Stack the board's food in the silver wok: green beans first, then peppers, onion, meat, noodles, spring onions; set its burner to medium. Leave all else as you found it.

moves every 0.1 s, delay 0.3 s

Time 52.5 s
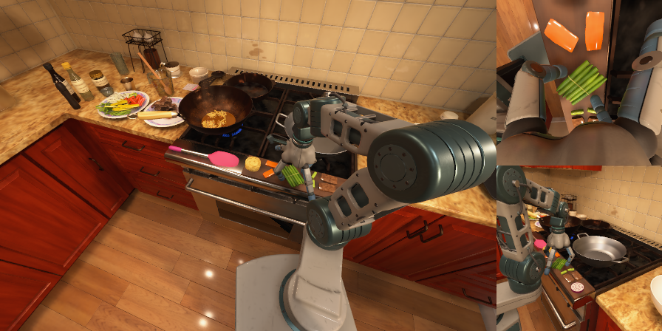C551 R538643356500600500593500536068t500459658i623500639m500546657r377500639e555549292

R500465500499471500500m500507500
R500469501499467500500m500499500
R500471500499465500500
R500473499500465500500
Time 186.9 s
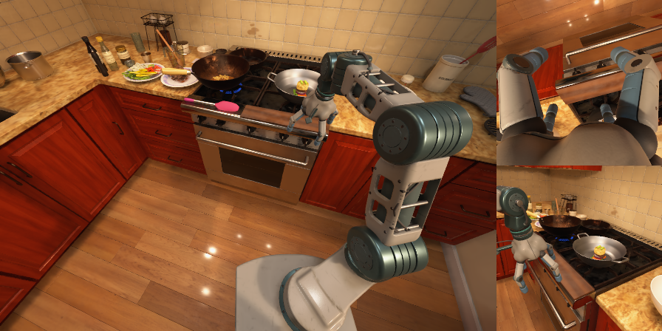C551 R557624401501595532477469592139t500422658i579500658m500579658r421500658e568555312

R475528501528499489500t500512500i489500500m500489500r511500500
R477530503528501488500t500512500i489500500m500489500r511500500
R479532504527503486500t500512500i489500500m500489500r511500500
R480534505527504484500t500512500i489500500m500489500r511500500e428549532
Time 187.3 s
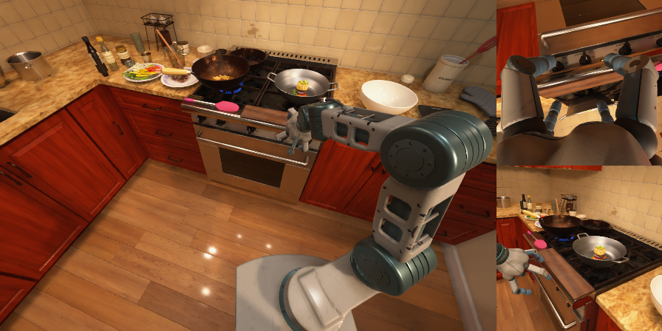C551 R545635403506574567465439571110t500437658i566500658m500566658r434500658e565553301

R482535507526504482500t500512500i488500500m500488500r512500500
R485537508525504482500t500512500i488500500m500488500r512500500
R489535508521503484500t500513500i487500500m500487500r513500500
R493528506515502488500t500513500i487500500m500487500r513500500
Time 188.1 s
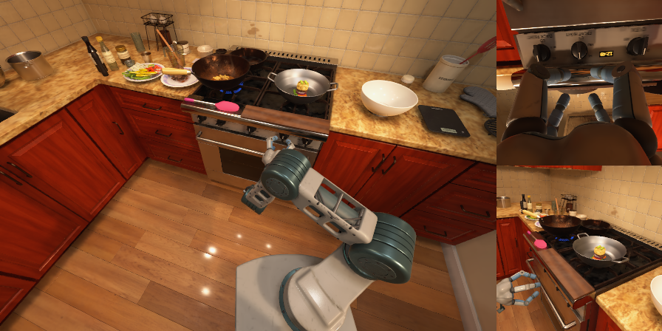C551 R534660409531513594440426531051t500469658i538500658m500538658r462500658e521595320

R501528508t500505498i491500497m500491497r509500497
R503523507t500511495i481500492m500481492r519500492e516533493
R502512504t500501500i498500499m500498499r502500499e512517493
Rt500504499i494500498m500494498r505500498
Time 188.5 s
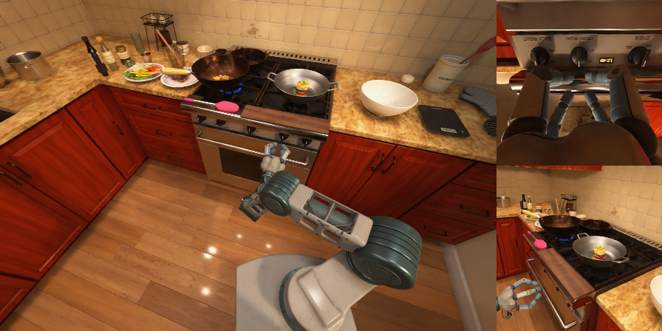C551 R534668411533501595434429524035t500474656i528500656m500528656r472500656e521617321

R499501500t500492504i511500505m500511505r489500505
Ri508500504
hold
hold
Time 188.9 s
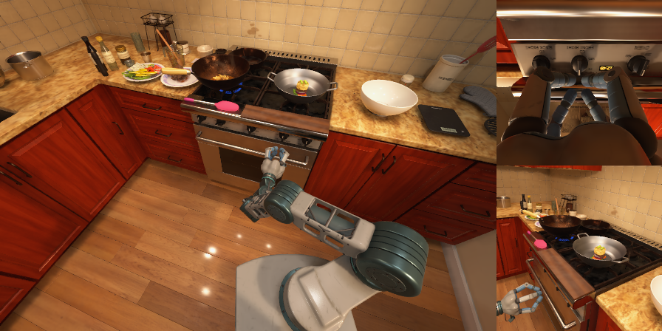C551 R535674413533500594433429523020t500479655i518500653m500518653r481500653e525626319

R503500509r499500501
R506501519
R509501527
R510501531
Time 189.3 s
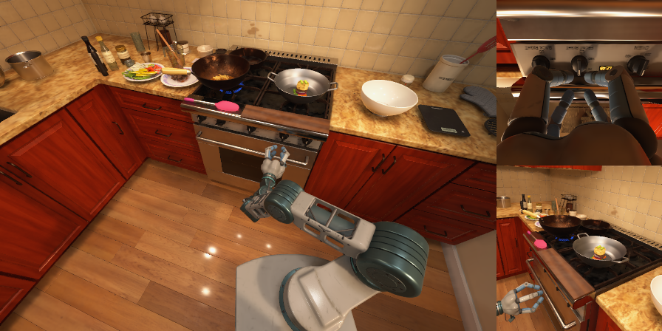C551 R535674413532500595433429523035t500473657i526500657m500527657r473500657e525626319

R511500532
R510501530
R508500524
R506500517
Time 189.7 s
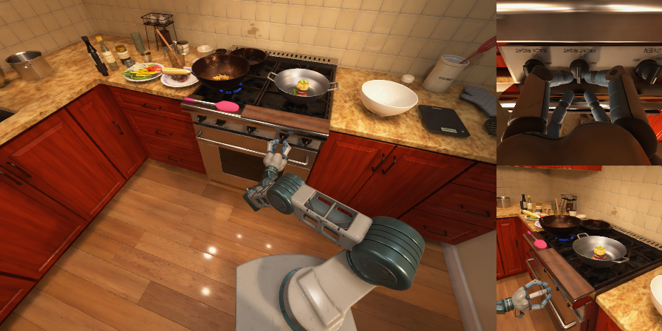C551 R539674425533500594433429523035t500473657i527500657m500527657r473500658e527627326

R503500509
R501500503
hold
hold
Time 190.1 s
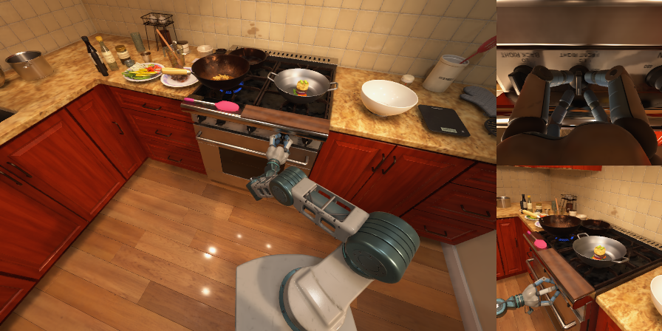C551 R542674434533500594433429523035t500473657i527500657m500527657r473500658e530628334

Rt500505500i496500500m500496500r505500500
hold
Rt500505500i496500500m500496500r505500500
Rt500505500i496500500m500496500r505500500
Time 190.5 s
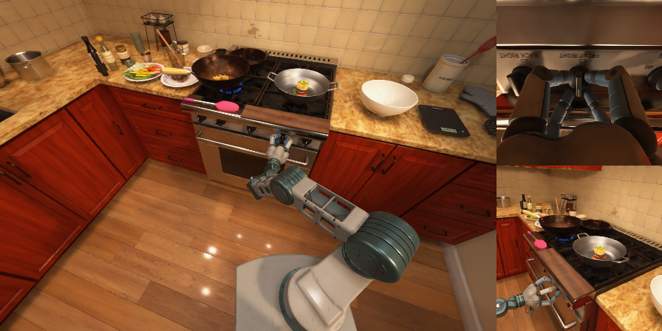C551 R542674434533500595433429523035t500473657i527500657m500527657r473500658e530628334

Rt500505500i496500500m500496500r505500500
Rt500501500i496500501m500496501r506500500
Ri496500500m500496500r501500499
Ri499500500m500495500r500500499
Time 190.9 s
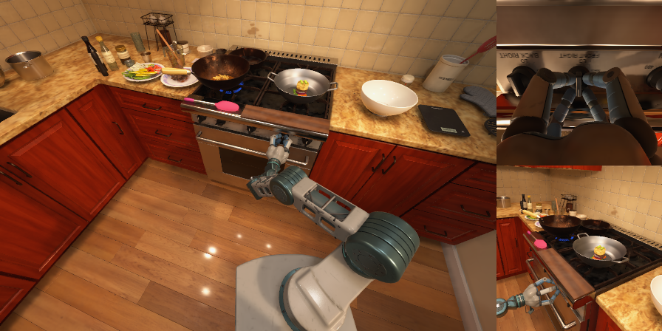C551 R542674434533500595433429523024t500479658i522500657m500522657r479500658e530628334

Rt500506497i494500497m500495497r508500496
Rt500511495i488500494m500489494r515500493
Ri488500494r516500493
Rm500489494
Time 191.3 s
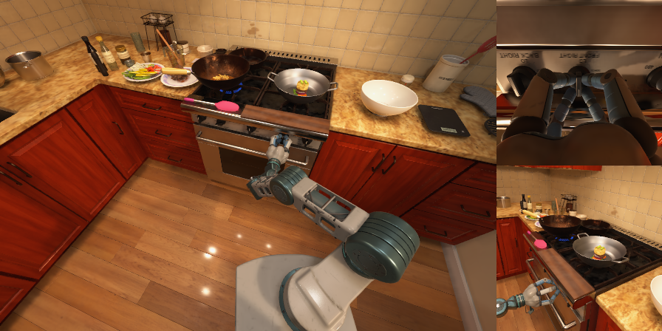C551 R542674434533500595433429523021t500479658i519500658m500519658r480500658e530628334

hold
Rt500509496i487500494m500488494r515500493
Rt500510495i486500492m500486492r517500491
Rt500512494i484500491m500484491r519500490
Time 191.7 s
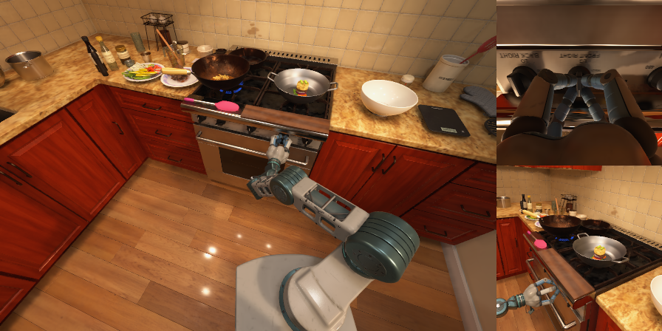C551 R542674434533500595433429523017t500482657i518500657m500518657r482500657e530628334

R499500500498500495500t500511495
R499500499495500486500
R499500499492500475500
R499500499488500464500e493495506
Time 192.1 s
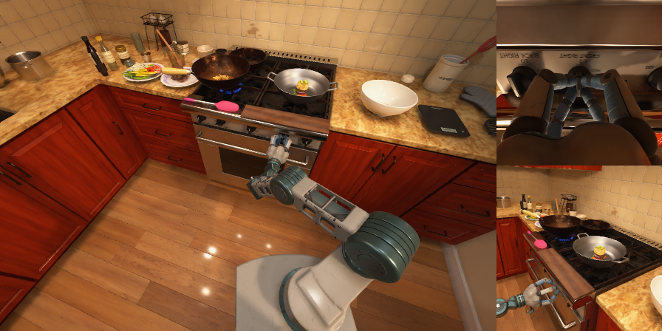C551 R542674434533500595433429523016t500482657i517500657m500517656r482500657e530628334

R499500499485500455500
R499500499483500450500e491495508
R499500500482500448500e494496506
R499500499482500448500e498497504
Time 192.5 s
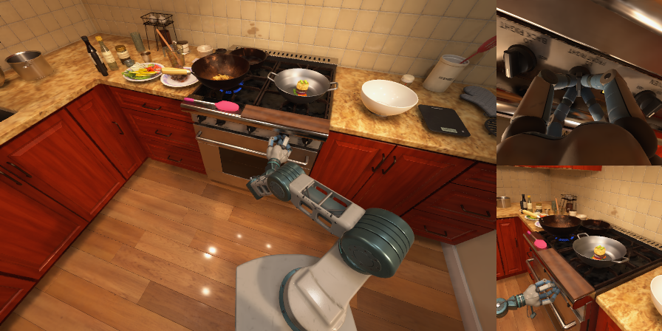C551 R542674434533500595411466531016t500482657i517500657m500517656r482500657e528626336

R499500499482500448500e499499502
R499500500483500449500e499500500
R499500500485500455500e499500501
R499500499487500463500e500500499
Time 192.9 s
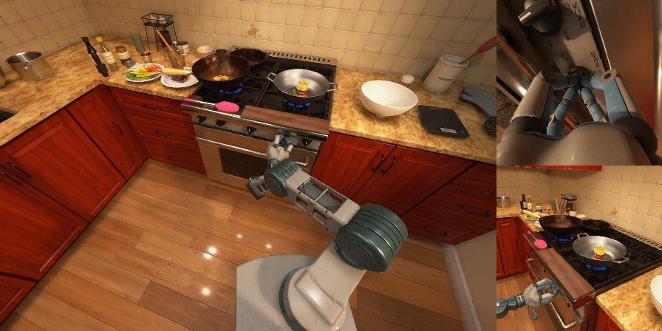C551 R542675434532500595414542529016t500482657i517500657m500517656r482500657e526625339

R499500499490500472500
R499500500493500481500e498501499
R499500500496500488500
Ri484499491m499485492r518499491
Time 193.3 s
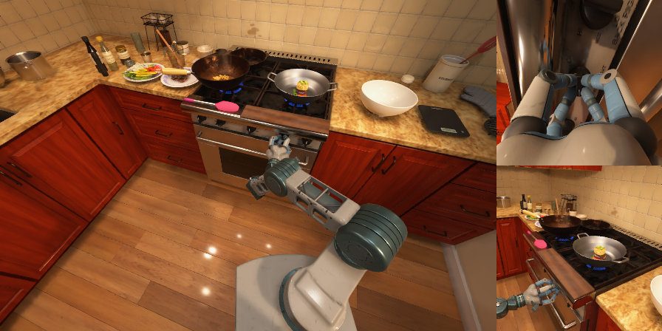C551 R542675434532500595455588515016t500482657i517500657m500517656r482500657e526625339

hold
hold
Rt500505498i492499496m499492496r509499496
Rt500499500i500500501m500499500r500500499
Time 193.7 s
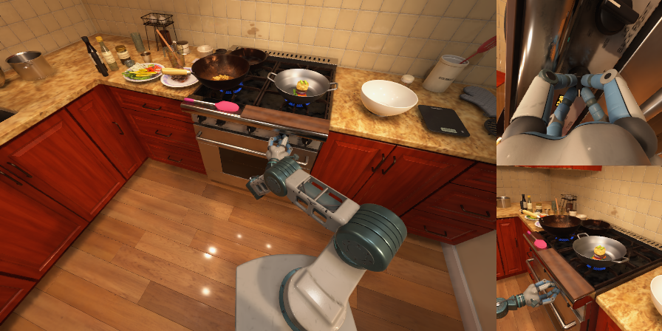C551 R542675434532500595468594511016t500483657i517500657m500517656r483500657e525624340

Rt500498500i502500500m500502500r498500500
Rt500496500i504500500m500504500r496500500
R499500500t500490500i511500500m500511500r489500500
Rt500484500i517500500m500517500r483500500
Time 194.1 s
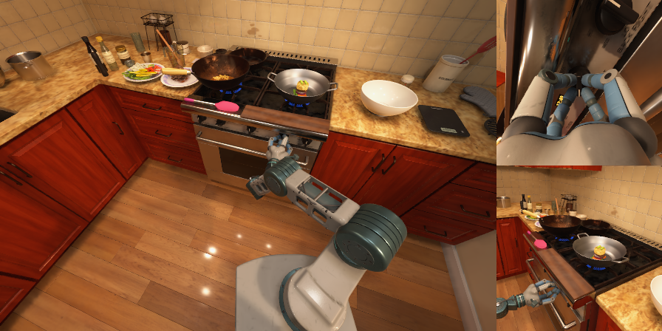C551 R542675434532500595468594511018t500481657i519500657m500518657r481500657e525624340

Rt500489500i513500500m500514500r487500500
R502500500i506500500m500507500r494500500
Rt500498501
Rt500498501
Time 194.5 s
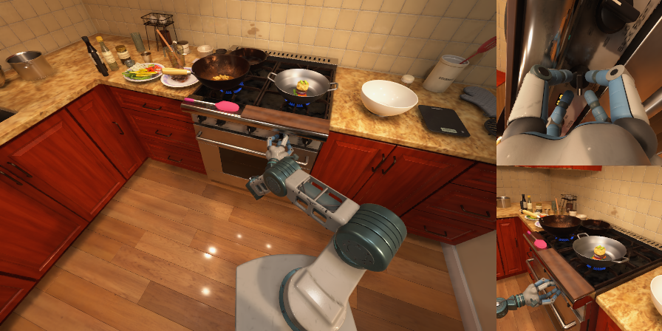C551 R542675434532500595468594511044t500469657i531500657m500531657r469500657e525624340

Rt500497501
hold
R499499497t500496501e502501496
R497499491e503502488
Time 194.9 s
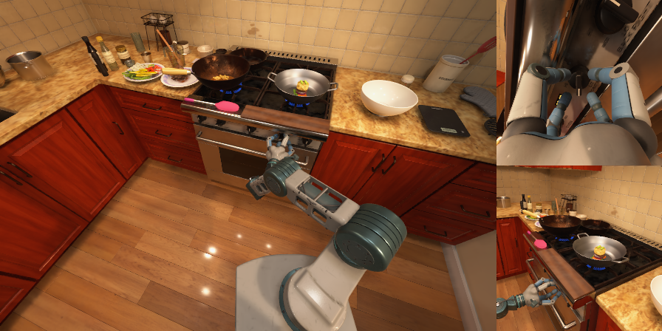C551 R542675434532500595468594511049t500467657i534500657m500535657r465500657e525625340

R495499483e503502481
R492500476t500499500e501505475
R489501471t500501499e500504471
R488500469t500502499e496503472
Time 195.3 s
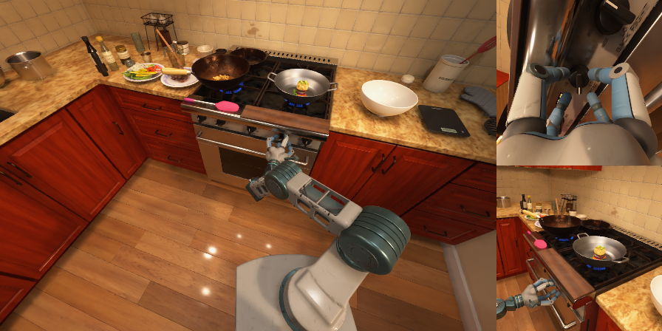C551 R541675432532500595468594511052t500464658i534500657m500535657r466500657e526625337

R489499471t500502500e494500477
R492502476
R495499484
hold
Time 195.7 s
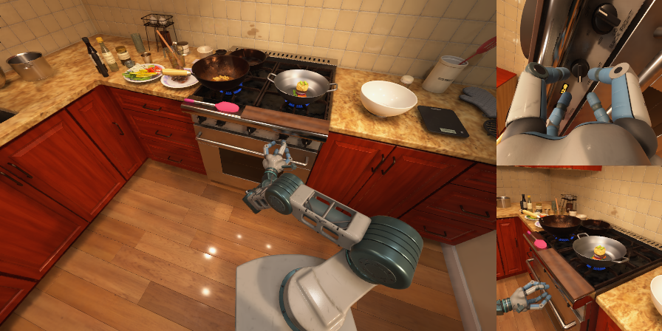C551 R537675420532500595467594511051t500465657i534500657m500535657r466500657e526626326

R499500499
hold
hold
hold
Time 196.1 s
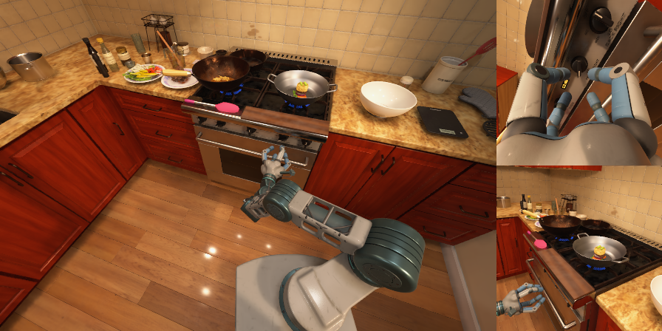C551 R535676414532500595468594511050t500466658i534500657m500535657r466500657e524627321

hold
hold
hold
hold
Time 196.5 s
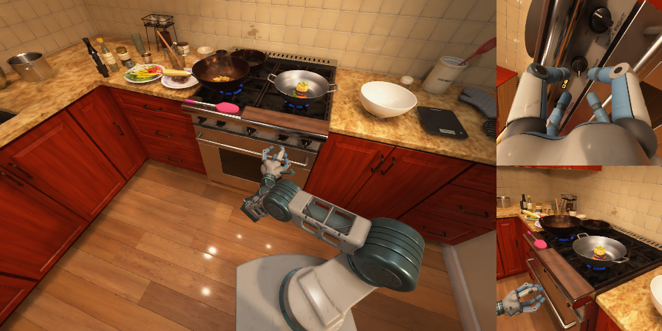C551 R535677414532500595468594511050t500466658i534500657m500535657r466500657e524628321

hold
hold
hold
hold
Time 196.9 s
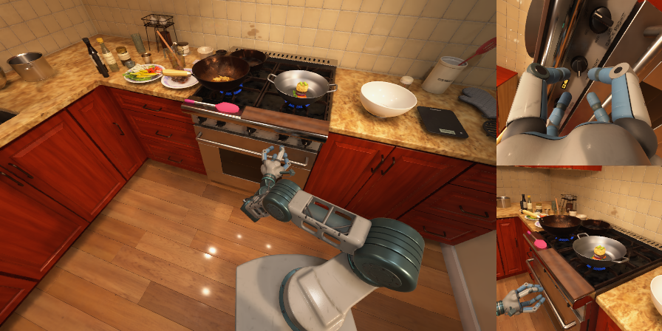C551 R535677414532500595468594511050t500466658i534500657m500535657r466500657e524628321

hold
hold
hold
hold
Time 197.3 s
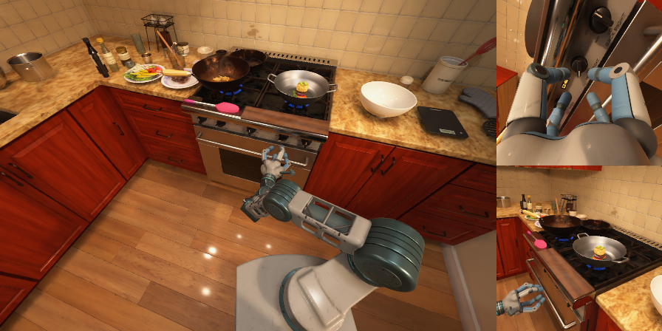C551 R535677414532500595468594511050t500466658i534500657m500535657r466500657e524628321

hold
hold
hold
hold
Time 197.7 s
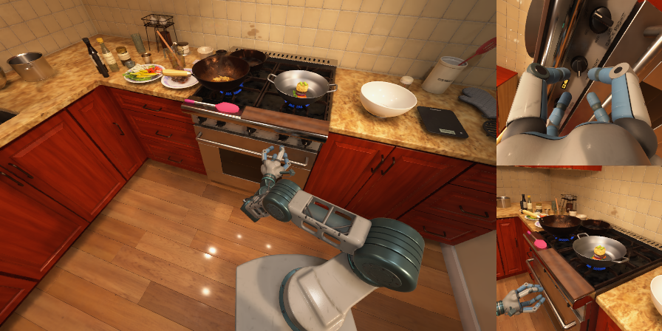C551 R535677414532500595468594511050t500466658i534500657m500535657r466500657e524628321

done
